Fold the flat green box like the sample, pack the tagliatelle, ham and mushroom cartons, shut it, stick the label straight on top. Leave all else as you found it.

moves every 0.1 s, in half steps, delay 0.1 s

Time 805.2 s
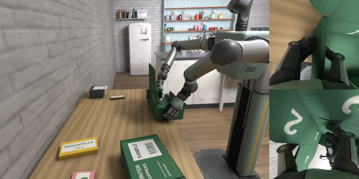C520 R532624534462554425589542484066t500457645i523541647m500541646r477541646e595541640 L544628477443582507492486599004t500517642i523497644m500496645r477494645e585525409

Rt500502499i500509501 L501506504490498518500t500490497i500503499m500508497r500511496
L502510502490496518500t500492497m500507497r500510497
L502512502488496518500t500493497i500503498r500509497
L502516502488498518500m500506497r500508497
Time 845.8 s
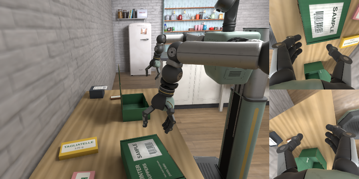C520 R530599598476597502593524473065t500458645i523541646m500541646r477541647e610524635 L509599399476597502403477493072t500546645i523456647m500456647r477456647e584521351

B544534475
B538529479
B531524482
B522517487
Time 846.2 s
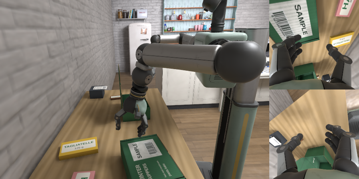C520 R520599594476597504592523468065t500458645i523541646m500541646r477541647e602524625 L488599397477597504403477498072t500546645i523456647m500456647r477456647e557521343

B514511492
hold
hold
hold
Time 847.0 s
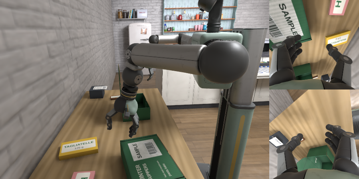C520 R518599594476597504591524466065t500458645i523541646m500541646r477541647e600524623 L483599397477597504403477500072t500546645i523456647m500456647r477456647e551521342

hold
hold
hold
L478504510503470496500t500503500i500497500m500497500r500497500
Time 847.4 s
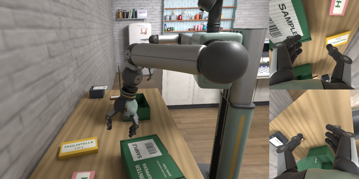C520 R519599594476597504591524466065t500458645i523541646m500541646r477541647e600524623 L484598397476597504403476500072t500546645i523456647m500456647r477456647e551521342

L455510522505442493500t500506500i500494500m500494500r500494500
L446514528508434491500t500509500i500491500m500491500r500491500
L446514526508432491500t500511500i500489500m500489500r500489500
L451512523507432493500t500512500i500488500m500488500r500488500e434478556
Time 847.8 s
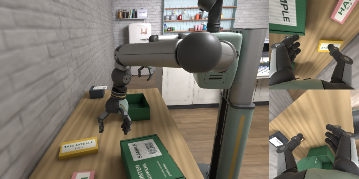C520 R518599594476597504591524466065t500458645i523541646m500541646r477541647e600524623 L472602402482598499413483454087t500553645i523448647m500448647r477448647e536515352

L451510523507432493500t500514500i500488500m500488500r500488500
L449510522507432493500t500513500i500488500m500488500r500488500
L446512524507430493500t500511500i500489500m500489500r500489500
L446512524505432493500t500511500i500490500m500491500r500490500
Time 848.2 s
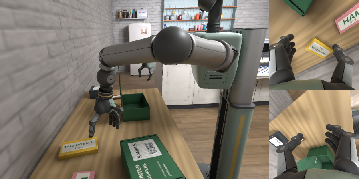C520 R519599594476597504591524466065t500458645i523541646m500541646r477541647e600524623 L461605407489599496448491415117t500568645i523432647m500433647r477432647e523513364

L448512524507432493500m500493500e448504565
L448510524507432493500i500497500r500497500e454496568
L447510522507432493500e455502571
L449510522507432493500e457514571
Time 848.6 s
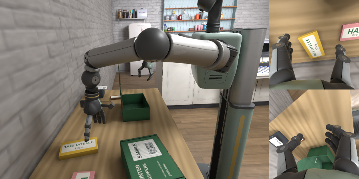C520 R519599594476597504591524466065t500458645i523541646m500541646r477541647e600524623 L447608413497600498503498400126t500575645i523426647m500425647r477426647e512514379

L453512521507438493500m500501500
L471506513505462497500
L491500502
L503498496500498502500
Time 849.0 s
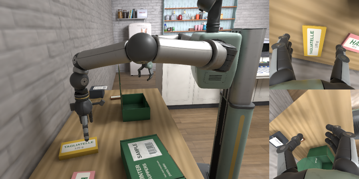C520 R518599594476597504591524466065t500458645i523541646m500541646r477541647e600524623 L442610416500600500527500404126t500575645i523426647m500426647r477426647e507517387

hold
L502498498
hold
hold
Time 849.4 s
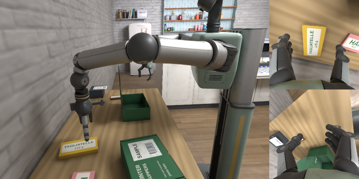C520 R519599594476597504591524466065t500458645i523541646m500541646r477541647e600524623 L442609416500600500527500404126t500575645i523426647m500426647r477426647e508517387

L503500496
L503498495
hold
hold
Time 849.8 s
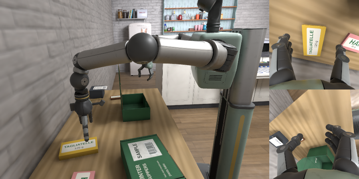C520 R519599594476597504591524466065t500458645i523541646m500541646r477541647e600524623 L442609415500600500527500404126t500575645i523426647m500426647r477426647e508517387

L502500498
hold
L489516496t500497500i500504500m500503500r500503500
L467546491t500495500i500505500m500505500r500505500
L455568489
L457572489t500497499i500503499m500503499r500504499
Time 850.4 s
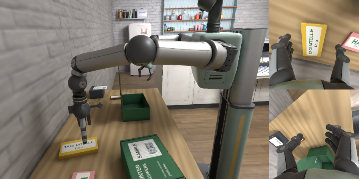C520 R519599594476597504591524466065t500458645i523541646m500541646r477541647e600524623 L437616414500600500527500404123t500572646i523430647m500430647r477430647e504523394

L469564492t500497499i500503499m500503499r500504499
L487554495
L497544495t500492502i500504501m500504501r500504501
L500534498t500501500i500501500m500501500r500500501
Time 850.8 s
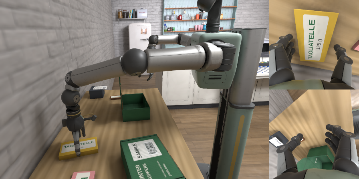C520 R519599594476597504591524466065t500458645i523541646m500541646r477541647e600524623 L431630413500600500527500404116t500568645i523434647m500434646r477435646e501533403

L502522498t500500499r500499500
L502508500t500501499m500499500
Li500499500m500499500
L504502499
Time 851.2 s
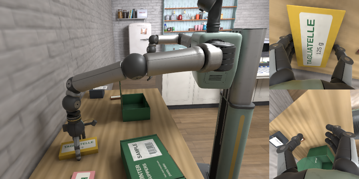C520 R519599594476597504591524466065t500458645i523541646m500541646r477541647e600524623 L431634413500600499527500404115t500567645i523435647m500435647r477435647e501535404

Li500499500
hold
Lt500496500i500503500m500503500r500504500
Lt500495500i500505500m500505500r500505500
L506502499r500505500
Lt500495500i500505500m500505500r500505500
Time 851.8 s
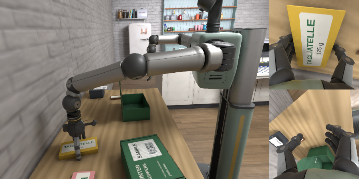C520 R519599594476597504591524466065t500458645i523541646m500541646r477541647e600524623 L431634413500600500527500404109t500565644i523438646m500438647r477439647e501535403

L504502499i500505500m500505500r500505500
Li500505500m500505500r500505500
Lt500496500i500506500m500505500r500506500
Lt500495500i500506500m500506500r500501500
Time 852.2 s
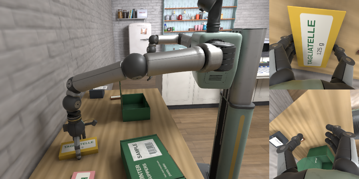C520 R519599594476597504591524466065t500458645i523541646m500541646r477541647e600524623 L431634413500600500527500404103t500563644i523442646m500442646r477443646e501535403

Li500506500m500506500
Lt500495501i500506501m500506501
L505492497t500495501i500507501m500506501
L503474496t500497502i500503501m500503501r500503501
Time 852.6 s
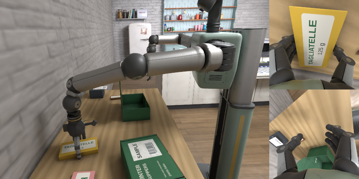C520 R519599594476597504591524466065t500458645i523541646m500541646r477541647e600524623 L431633413500600500527500404096t500561644i523446647m500446647r477443646e501534403

L500444498t500492502i500503501m500503501r500505501
L502416498t500487502i500505501m500505501r500507501
L504398499t500487501i500506500m500506500r500506500
L506392499i500508500m500508500r500506500
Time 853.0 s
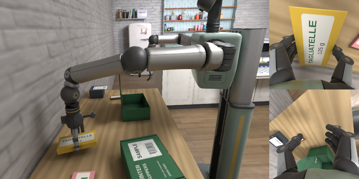C520 R519599594476597504591524466065t500458645i523541646m500541646r477541647e600524623 L431618413499600500527500404095t500558646i523446647m500446647r477446647e502525400

L526416505500508498500
L560458518500520498500
L586482527500532500500
L600492532500538500500e534470431
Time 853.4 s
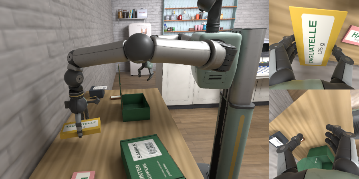C520 R519599594476597504591524466065t500458645i523541646m500541646r477541647e600524623 L444606417499600500510500400094t500559645i523447647m500447647r477447647e508516387

L607496536500540500500e531474445
L609498538500540498500e529480455
L609500538500542498500e525478468
L609500536500542498500e521478476
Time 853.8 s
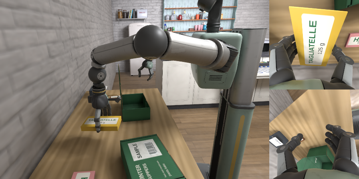C520 R519599594476597504591524466065t500458645i523541646m500541646r477541647e600524623 L464606425499600499483499402094t500559645i523447647m500447647r477447647e515510376

L611500536500542498500e519488475
L609500536500540498500e513492484
L609500536500540498500
L607498536500542498500
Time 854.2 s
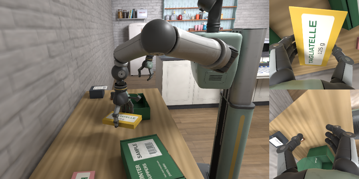C520 R519599594476597504591524466065t500458645i523541646m500541646r477541647e600524623 L488606433499600500453499412094t500559645i523447647m500447647r477447647e519508371

L607498536500542498500
L607498536500540500500
L596500541500538500500e483486533
L568500556500538498500e470482557
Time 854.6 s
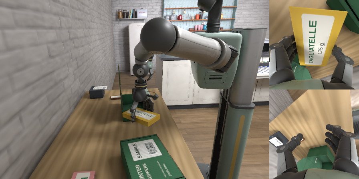C520 R519599594476597504591524466065t500458645i523541646m500541646r477541647e600524623 L510606442499600500428499430094t500559645i523447647m500447647r477447647e517506375

L536498574500534498500e460486580
L502498592500528498500e456490597
L477498604500526498500e461492606
L471498606500526500500e468496608
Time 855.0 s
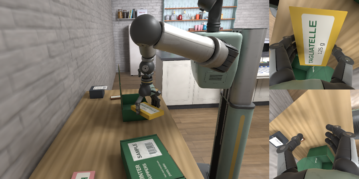C520 R519599594476597504591524466065t500458645i523541646m500541646r477541647e600524623 L511606465500600499413500451094t500559645i523447647m500447647r477447647e508503395

L471498606502526500500e477498606
L473498605502526500500
L473496605502526500500
L471498602502526500500
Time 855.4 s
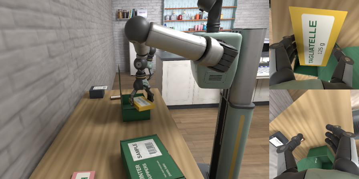C520 R519599594476597504591524466065t500458645i523541646m500541646r477541647e600524623 L506606486500600500405500468094t500559645i523447647m500447647r477447647e504503418

L471498602502526502500
L471498604500526502500e513498607
L477496587500522500500
L489496543
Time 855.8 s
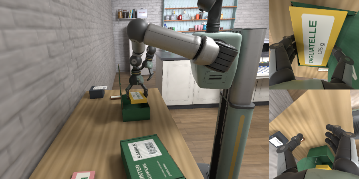C520 R519599594476597504591524466065t500458645i523541646m500541646r477541647e600524623 L499606508501600499401500486094t500559645i523447647m500447647r477447647e506503440

hold
L501498494
hold
L502498498502500502500
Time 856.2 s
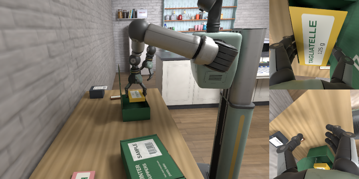C520 R519599594476597504591524466065t500458645i523541646m500541646r477541647e600524623 L499606509500600500401500487094t500559645i523447647m500447647r477447647e507504441

L502498500
L494514501
L484536501500498500500
L484552499
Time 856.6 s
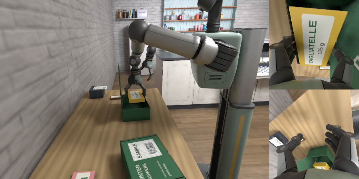C520 R519599594476597504591524466065t500458645i523541646m500541646r477541647e600524623 L497610510500600500401500486094t500559645i523447647m500447647r477447647e506506443

L492556498
L498558498
L500558498
L500556498
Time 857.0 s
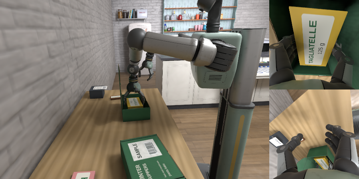C520 R519599594476597504591524466065t500458645i523541646m500541646r477541647e600524623 L496623510500600500401500486094t500559645i523447647m500447647r477447647e504515445

L500548498
L501538496
L501530496
L502514498m500506500r500506501
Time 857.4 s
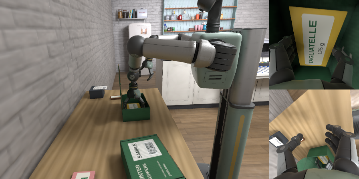C520 R519599594476597504591524466065t500458645i523541646m500541646r477541647e600524623 L496633510500600500401500486094t500559645i523447647m500447647r477447646e504522446

L502506498
L502506498500498500500
hold
Lt500490501i500505501r500504501
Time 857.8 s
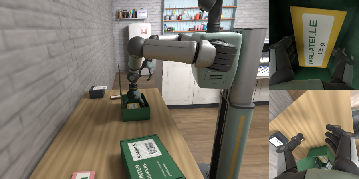C520 R519599594476597504591524466065t500458645i523541646m500541646r477541647e600524623 L496633510500600500401500486094t500559645i523447647m500447646r477447647e504522446

Lt500496500i500502500m500502500r500502500
L502504498t500501500i500499500m500499500r500499500
hold
L502500498t500501500i500499500m500499500r500499500
L503478496i500499500m500499500r500499500e504480503
L503446496t500502500i500498500m500498500r500497500
L502418498t500505500i500493500m500494500r500493500
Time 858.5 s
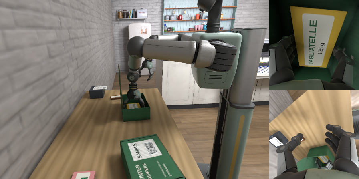C520 R519599594476597504591524466065t500458645i523541646m500541646r477541647e600524623 L496630510500600500401500485099t500561645i523445646m500445646r477445646e504517446

L507408497t500508500i500490500m500491500r500490500
L518408493t500508500i500489500m500489500r500490500
L529418487t500504500i500493500
L531444455500502500500m500496500
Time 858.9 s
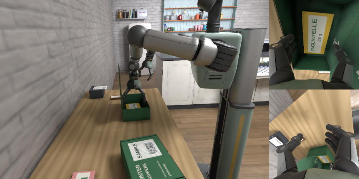C520 R519599594476597504591524466065t500458645i523541646m500541646r477541647e600524623 L499608509500600500401500485118t500569645i523433646m500433646r477433647e506506441

L531480416e493476423
L529496394e494484409
L530500390e496490405
L530500392
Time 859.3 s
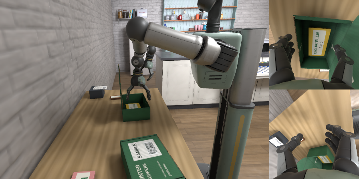C520 R519599594476597504591524466065t500458645i523541646m500541646r477541647e600524623 L505606489499600501401499486119t500569645i523432646m500432646r477433646e505501421

L529500394498502498500
L530500392
L529498394500502500500
L530498392e530498400
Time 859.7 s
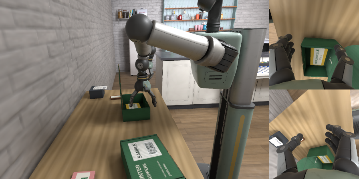C520 R519599594476597504591524466065t500458645i523541646m500541646r477541647e600524623 L511606468500600500401500487119t500569645i523432646m500432646r477433646e508502398

L531500394e538498403
L532500392
L525500395
L489500412498502500500
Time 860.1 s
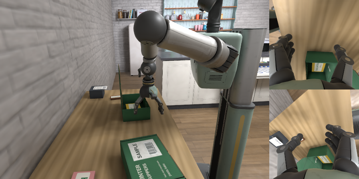C520 R519599594476597504591524466065t500458645i523541646m500541646r477541647e600524623 L517606442500600501401500488119t500569645i523432646m500432646r477433646e518503374

L444498434
L413498446500502500500
L404500450500502500500e516506479
L402500450e505502495
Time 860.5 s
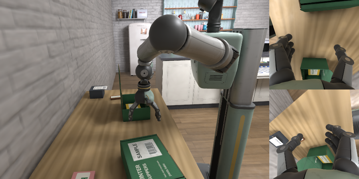C520 R519599594476597504591524466065t500458645i523541646m500541646r477541647e600524623 L501606428500600500401500489119t500569645i523432646m500432646r477433646e525506364

L405496453500502502500e500502498
L414498440e503506495
L429502427500502502500e509508487
L442502413e516510479
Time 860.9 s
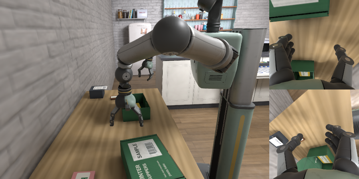C520 R519599594476597504591524466065t500458645i523541646m500541646r477541647e600524623 L482606415500600500400500491119t500569645i523432646m500432646r477433646e526508362

L452502405e521512476
L455504399500502502500e518512479
L456504402e513510484
L454504401e506510491
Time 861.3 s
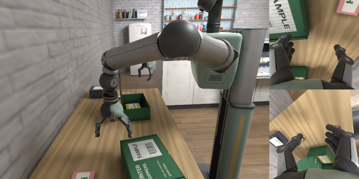C520 R519599594476597504591524466065t500458645i523541646m500541646r477541647e600524623 L471607393500600500400500492119t500569645i523432646m500432646r477433646e531510357

L456504404500502502500e498506500
L455504399e494516501
L454502401500502502500e487520506
L456504402
